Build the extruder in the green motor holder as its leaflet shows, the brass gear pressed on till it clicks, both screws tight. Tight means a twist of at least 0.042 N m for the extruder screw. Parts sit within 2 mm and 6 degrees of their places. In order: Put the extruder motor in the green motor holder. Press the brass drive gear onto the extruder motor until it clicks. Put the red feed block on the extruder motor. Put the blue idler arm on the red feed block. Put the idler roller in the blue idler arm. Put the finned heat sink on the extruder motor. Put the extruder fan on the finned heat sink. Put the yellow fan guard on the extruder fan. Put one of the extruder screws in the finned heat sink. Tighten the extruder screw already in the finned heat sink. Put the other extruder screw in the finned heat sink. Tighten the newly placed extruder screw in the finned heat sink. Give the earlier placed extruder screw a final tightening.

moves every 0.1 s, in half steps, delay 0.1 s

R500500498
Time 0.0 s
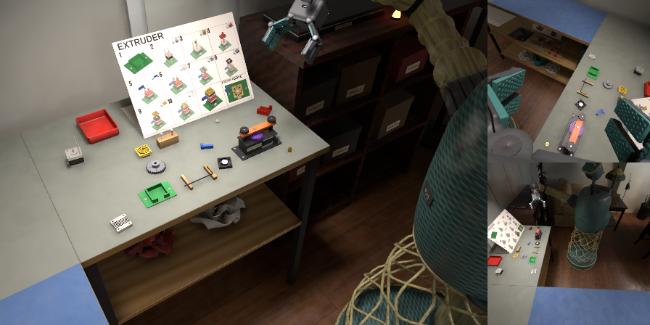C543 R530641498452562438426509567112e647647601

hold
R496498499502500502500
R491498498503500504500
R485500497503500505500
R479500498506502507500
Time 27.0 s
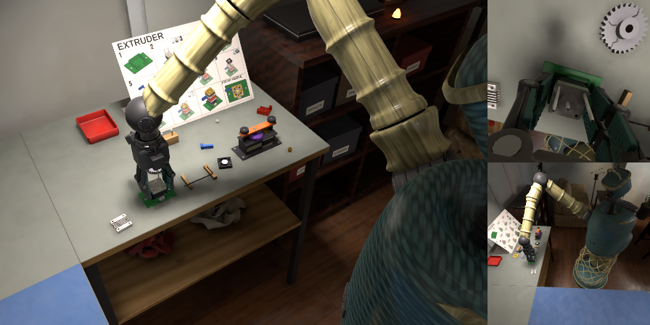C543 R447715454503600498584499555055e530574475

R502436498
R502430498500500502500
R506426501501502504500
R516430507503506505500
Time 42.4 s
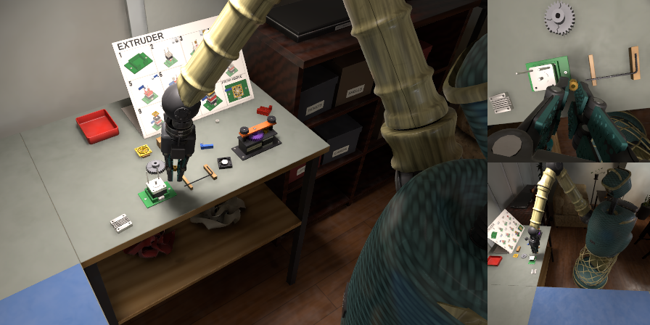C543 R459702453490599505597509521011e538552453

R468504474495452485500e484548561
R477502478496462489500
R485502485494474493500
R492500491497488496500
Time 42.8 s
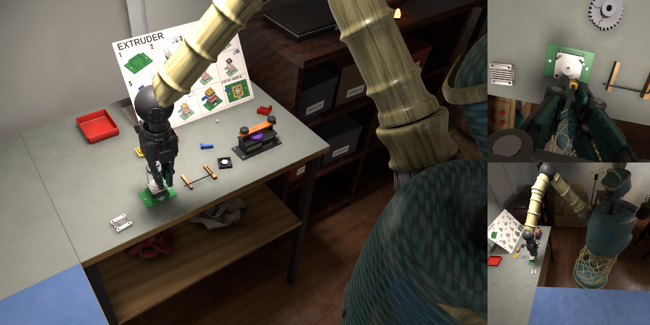C543 R453703448500600500587500550011e535559461

hold
hold
hold
R492508510
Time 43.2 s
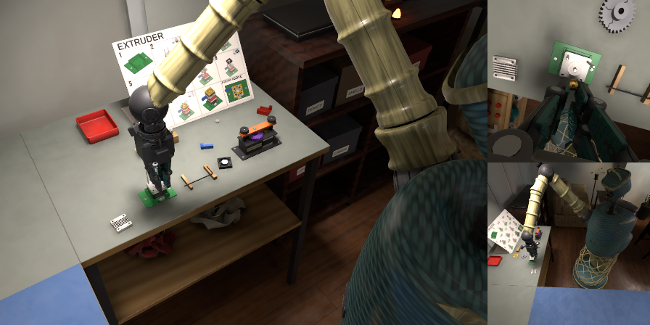C543 R452703447501600499584500554011e534561464

R484516520502498500500
R487518517
R497514505
R502510498
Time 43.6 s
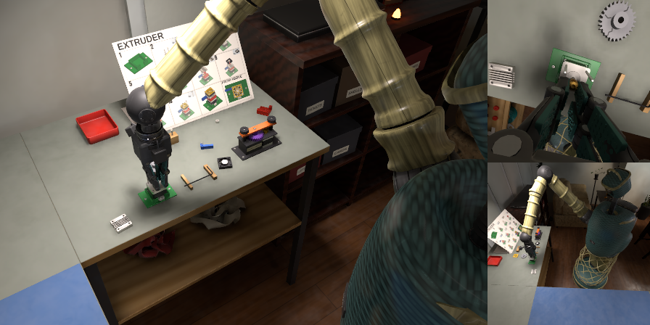C543 R449706451502600500584499555011e532564465

R504510497
hold
R502506498
hold
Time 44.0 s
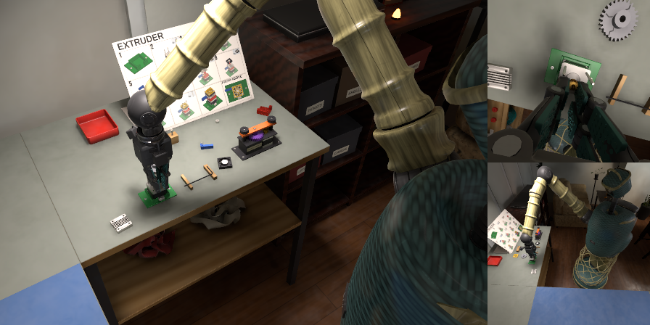C543 R450707450501600500584499555011e531564464

hold
R500508498
R500518500
R500520500
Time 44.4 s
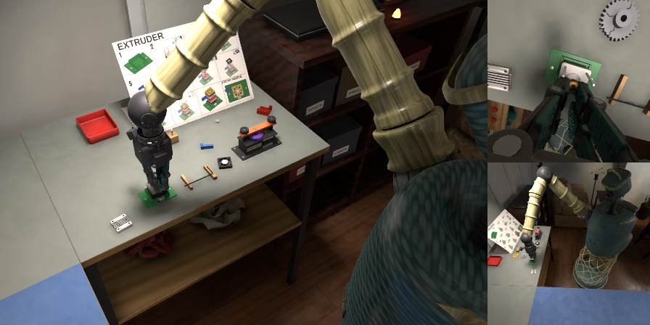C543 R450708450501600500584499555011e530564464

R500514498
R502516498
R502522498
hold
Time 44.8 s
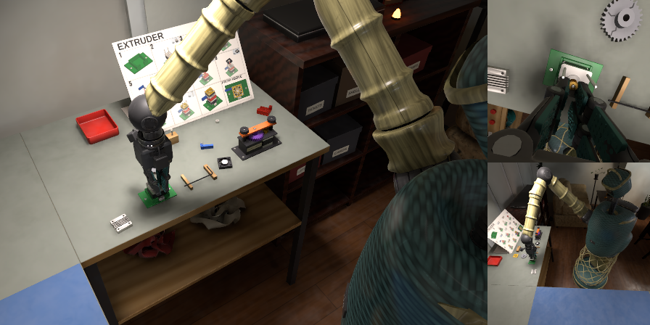C543 R450710450500600501584499555011e529565463

hold
hold
R502510500
R502502498
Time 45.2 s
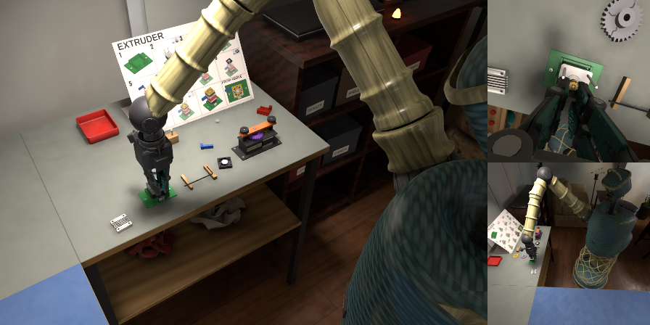C543 R450710450500600501584499555011e529565463

R502496498
R500490498
R500488498
hold
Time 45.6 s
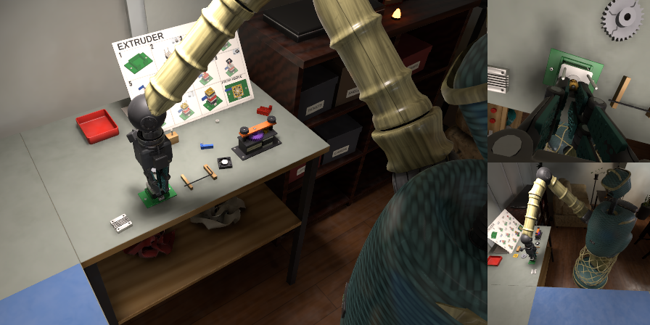C543 R449709450501600500584499555011e530565464

hold
hold
R502504500
R502508500
R500506498
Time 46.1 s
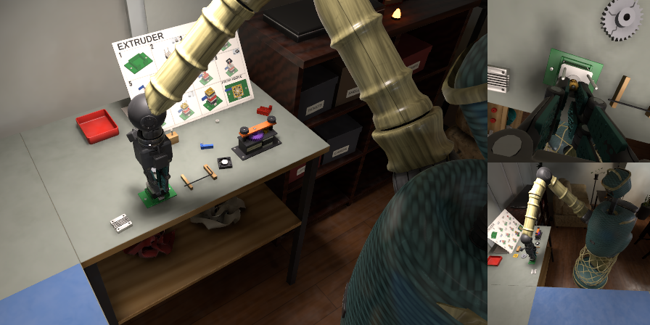C543 R450710450501600500584499555011e529565464

R500502498
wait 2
R502500498
R502500498500500500514
hold
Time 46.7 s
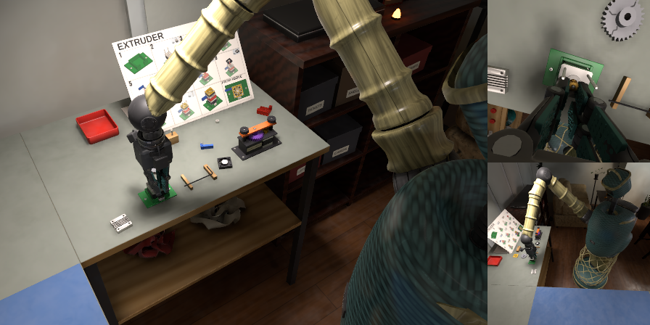C543 R450710450501600500584499555011e529565464

hold
R500500500
hold
hold
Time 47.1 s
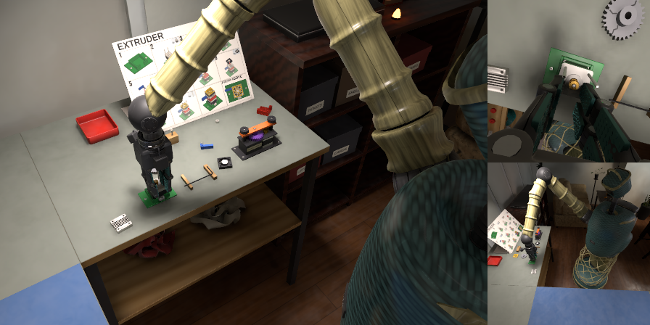C543 R450710450501600500584499555025e529565464

hold
R500478500
R500456500
R505438503500502502500
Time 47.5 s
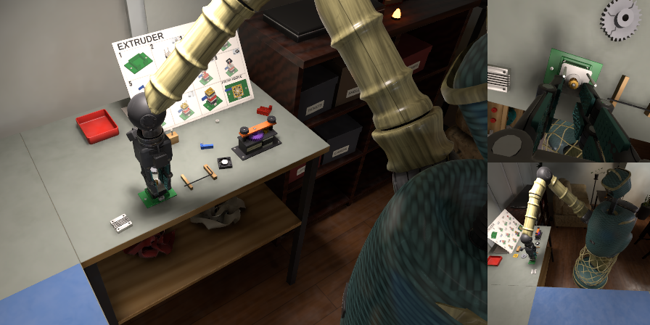C543 R449707450501600500584499555025e530565464

R508434509503504505500
R519448525506508511500
R531468541510510518535
R540484553511514524500
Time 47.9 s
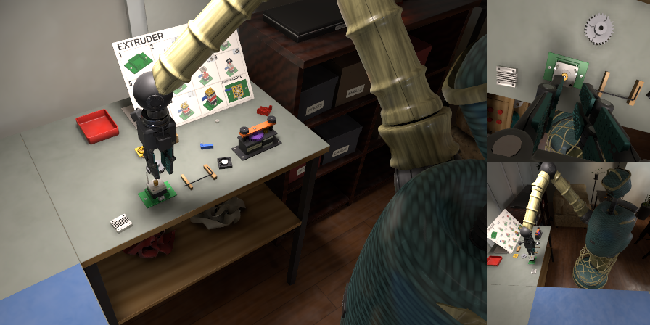C543 R454695455493600504586504550031e544555462

R548492562512518528500
R555494568512520526500
R560494573510520520500
R564494581507522513500
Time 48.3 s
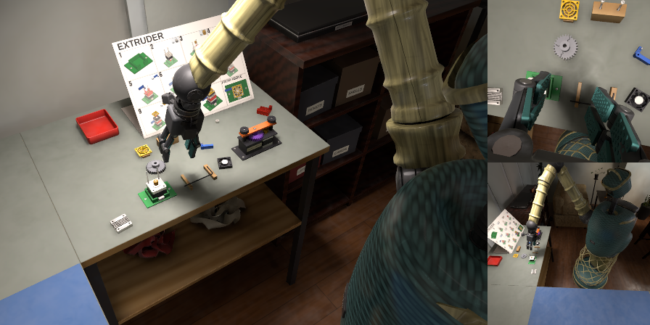C543 R465694470475596514591518539060e554545453

R567494584504524507500
R567494584501524504500
R569494584500524500500
R569494586502526500500
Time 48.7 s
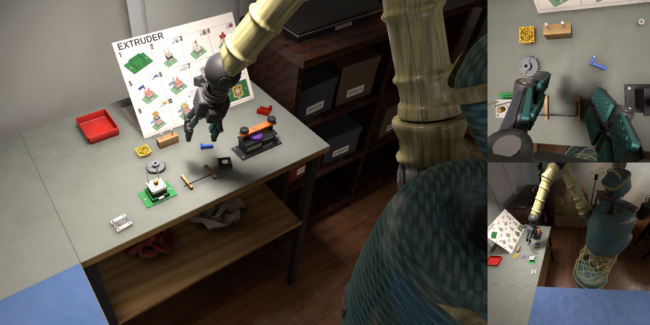C543 R480693488474595519595521522060e564543455

R569494586502526500500
R567494584502524500500
R569494584500524500500
R569494586500524500500
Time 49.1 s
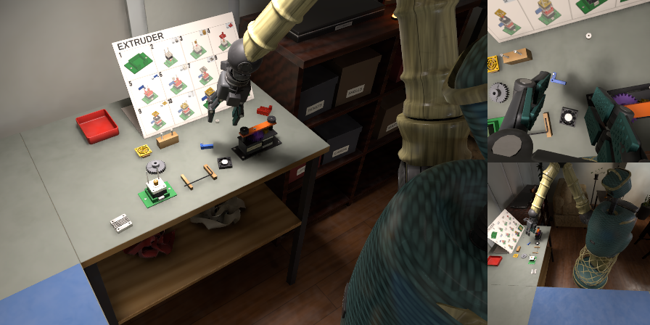C543 R493692503477595523597522507060e571542457

R569494586502526500500
R569494584502526500500
R566492582502524502500
R569494584502524502500
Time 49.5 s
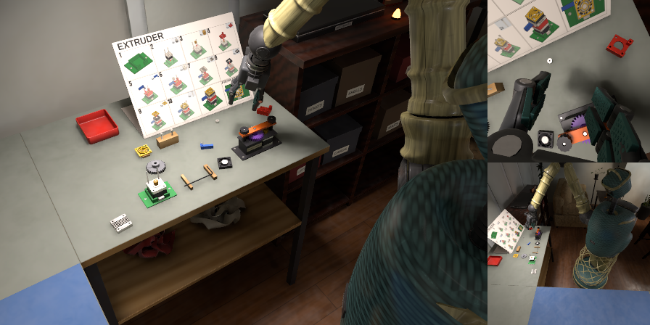C543 R508691521481594527597523489060e581543462

R568502582502524502500e506504509
R561522575502522502500
R550544563502518502500
R536564546502514500500
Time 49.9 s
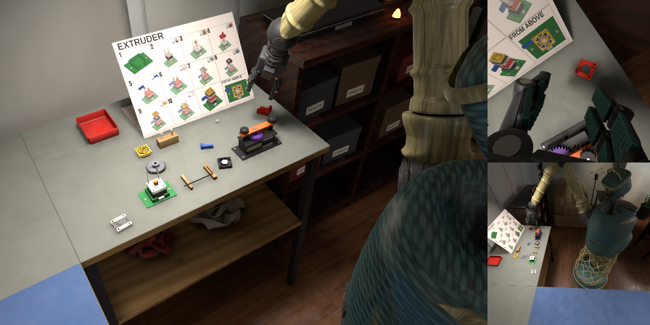C543 R523695539484594530593525472060e584547468

R522572528502508500500
R508562511
R502544502502502500500
R502522500
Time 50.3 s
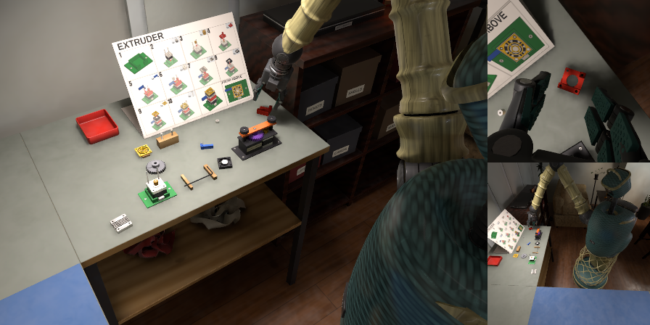C543 R526709544485594532591525468060e572552473

R500506498
hold
hold
hold
hold
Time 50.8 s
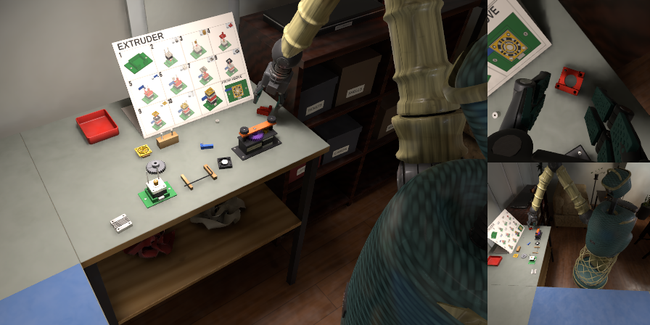C543 R526709543485594532591525468060e570553473

R499504504493500497500
R498508511484500493500
R500514518478502490500
R498516521475502489500e561548565
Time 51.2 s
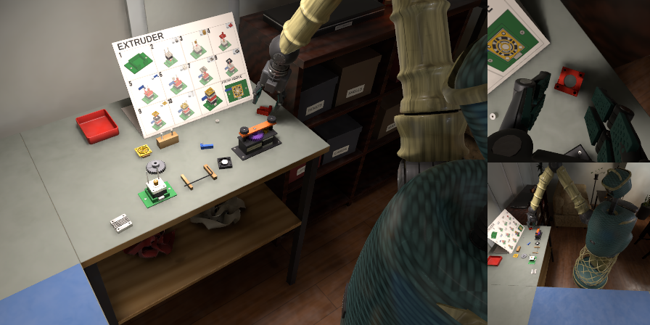C543 R526711546490597523592518465060e582558483

R496516519475500489500e529548553
R493516516475500489500e507544543
R496520511478502490500e491542537
R498522511484500491500
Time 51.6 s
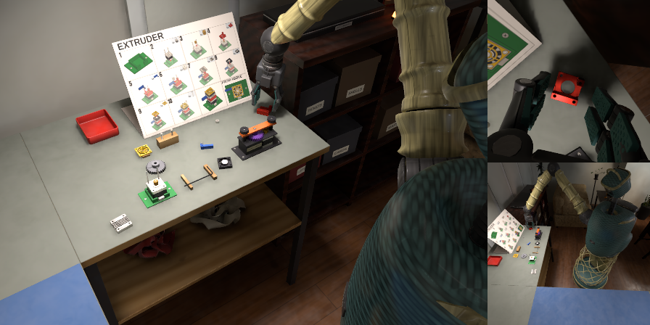C543 R525716549498600504593504463060e585568492

R500528508491500496500
R498530502
R500518500
hold
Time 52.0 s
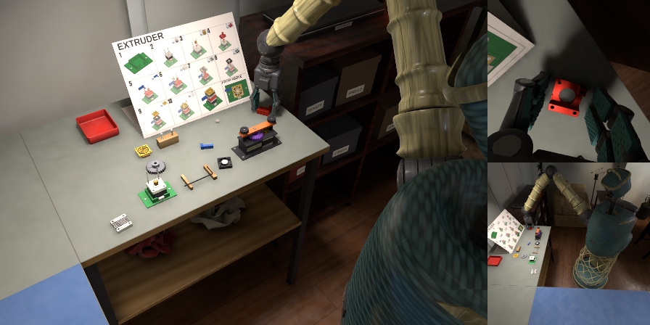C543 R525721551500600500593500463060e584573497

hold
hold
hold
hold
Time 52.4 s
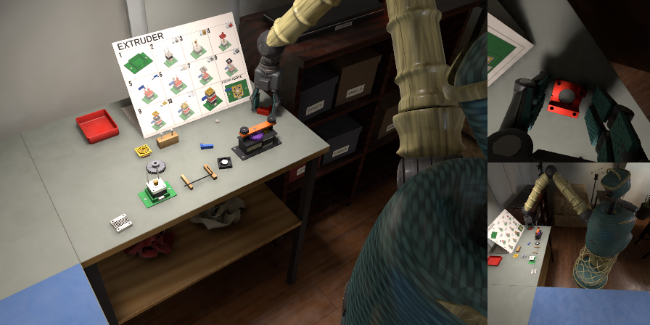C543 R525721551500600500593500463060e584572496

R498504498
R498508498
R498508498
R498500498
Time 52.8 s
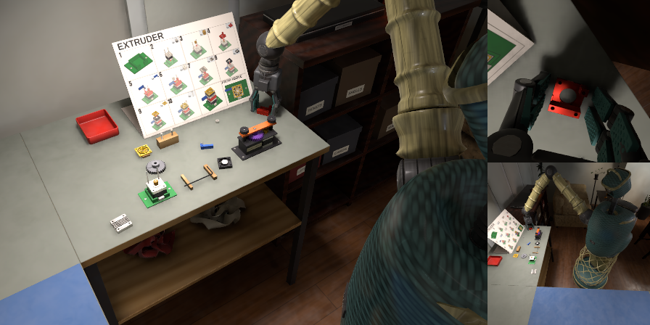C543 R525722550500600500593500463060e583573497

hold
hold
hold
hold
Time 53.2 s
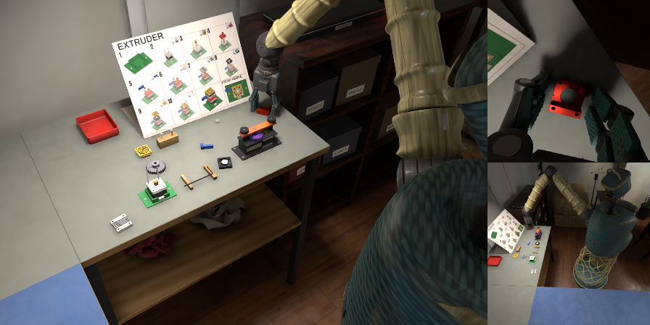C543 R524722550500600500593500463060e583573497

R502500500500500500460
R502500500500500500460
R500498498500500500460
R500498498500500500460
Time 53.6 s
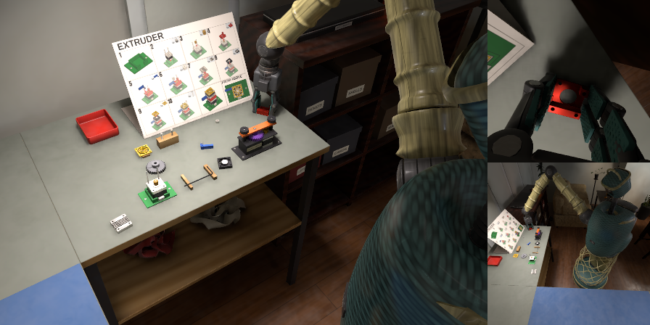C543 R525722550500600500593500463042e583573497

R500498498500500500490
R500498498500500500490
R500498498500500500490
hold
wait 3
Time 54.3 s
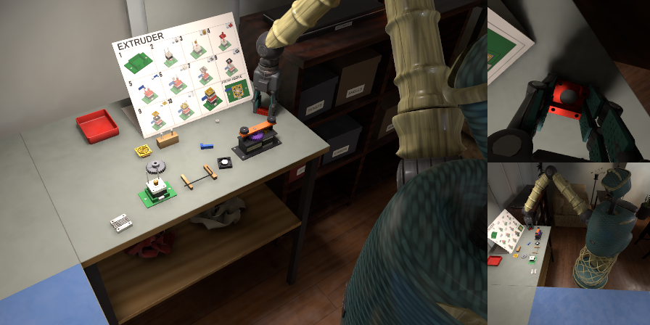C543 R525722550500600500593500463041e583573497

R500476500
R500452498
R501434496e495458464
R499428494e473448450
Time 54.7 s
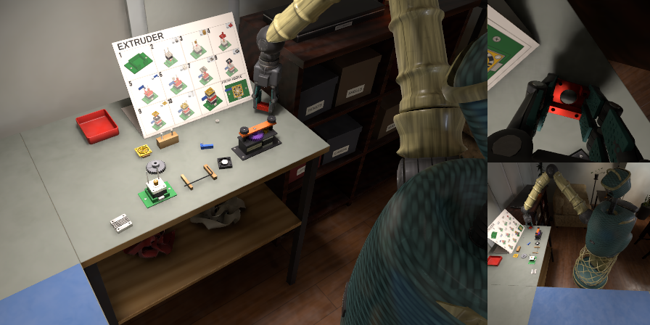C543 R525714551499600500593501463041e584568493

R489424488504496501500e474444442
R483430475511494504500e477444437
R471450459519490510500e469444431
R458474447525486513500e464452434
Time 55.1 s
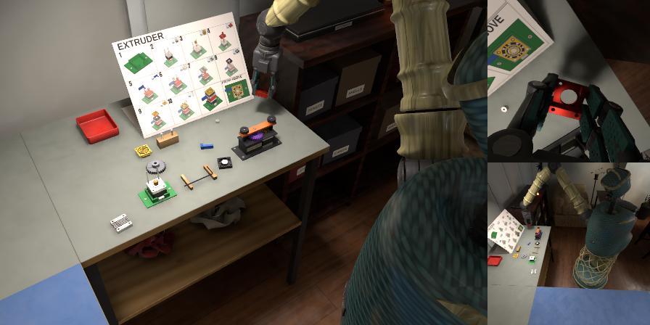C543 R521700546495600507594507467041e578555478

R450492439527482513500e458460435
R445498434525480513500
R441500422521478512500
R435494413516478507500
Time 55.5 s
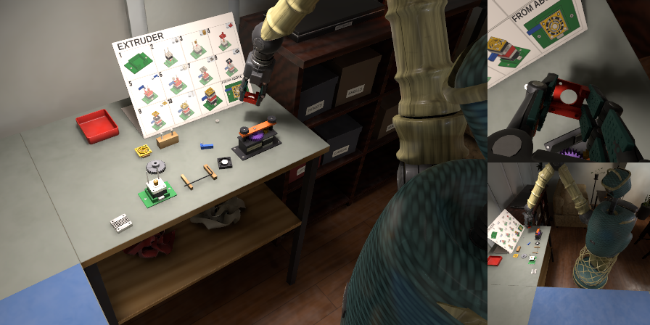C543 R511699534485596523596520481041e569549467

R432494408509476502500
R432496408502476500500
R434498410500476500500
R434498410498474500500
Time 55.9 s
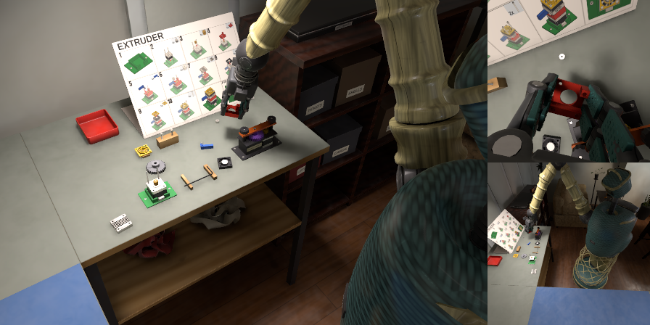C543 R496698515479594526598522499041e558544454

R434498408498474498500
R434496410500476498500
R432496410500476500500
R432496408498474500500
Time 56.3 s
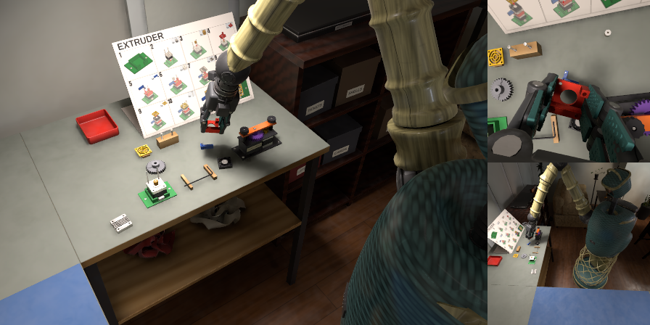C543 R480697493475594522596521520041e550543444

R434496408498474498500e472500473
R434496410497476496500e470502472
R432496408496476493500e475506487
R436496411495476487500e479512506
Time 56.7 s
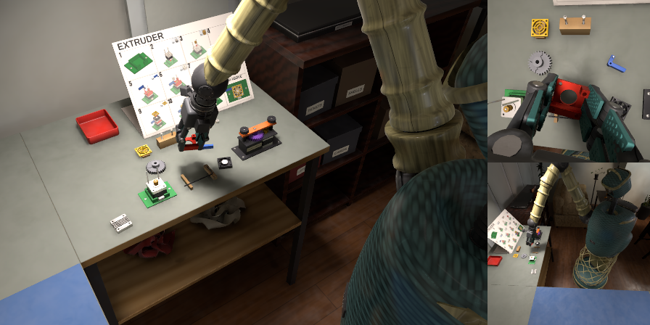C543 R465696473475595516591518537041e543543438

R442498420490478480500e479520525
R446498426486480474500e475528536
R452498435486484472500
R462498445486486474500
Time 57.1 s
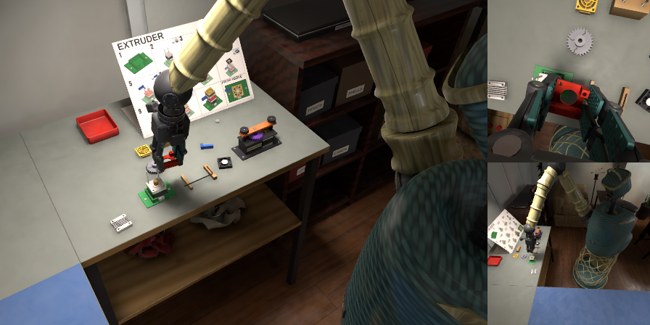C543 R455696459488599507587507548041e538546441

R473498459488488480500
R480498474491492488500
R491498488
R497498496
